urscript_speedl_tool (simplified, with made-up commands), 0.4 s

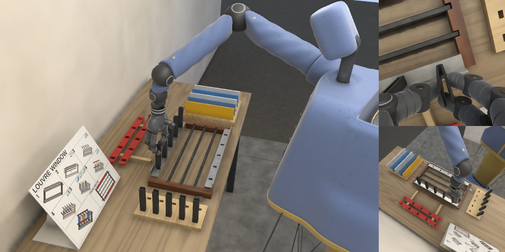R -110 1060 1409, -2 100 -7, -60 -7 -80, 0, tips 0 -12 175, 15 15 178, -15 5 176. Base. Camera 1213, 2 55 83, 100 -3 0

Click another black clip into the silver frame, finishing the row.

speedl(in_tool([-0.001, -0.003, 0.044, 0.00, 0.00, 0.00]), a=5)
rq_move(255)
set_thumb([0.000, 0.000, 0.000])
set_index([0.000, 0.000, 0.000])
set_middle([0.000, 0.000, 0.000])
set_base([0.000, 0.000, 0.000])
